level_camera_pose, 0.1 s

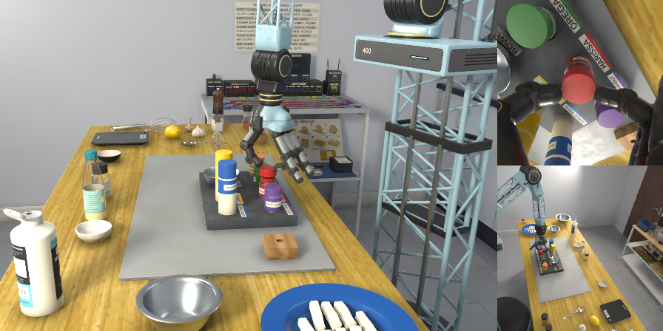R 63 432 1302, 0 100 0, 84 0 -54, 37, tips 0 -33 158, 30 109 170, 0 27 160, -30 107 171. Base. Camera 1455, 1 31 95, 100 -2 0
R516608576500600500584500446037t500500500i500500500m500500500r500500500 B500500500

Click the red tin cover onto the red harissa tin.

R515609575500600500584500446022t500504498i500504498m500495498r500505496
